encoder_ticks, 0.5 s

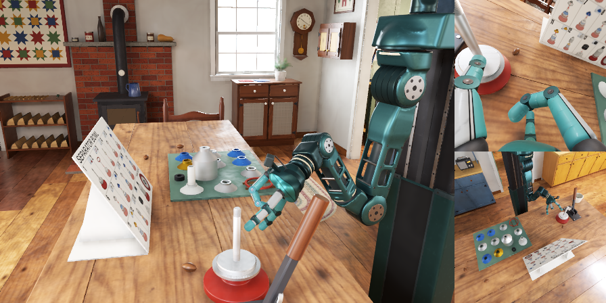R joints 6 3 142 28 -84 105, 507 -25 121, 73 -27 -63, -42 -90 -10, 112, tips 0 -88 152, -19 -11 101, -72 42 152. Torso joints 716. Base. Camera 894 663 525, -41 -86 -31, -90 43 0
2120,2084,3668,2361,1089,3243,112,0,-88,152,-19,-11,101,-72,42,152,716,0,0,2048

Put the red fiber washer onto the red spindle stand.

2271,2117,3670,2366,999,3402,111,0,-86,152,-18,-11,99,-72,41,153,716,0,0,2048
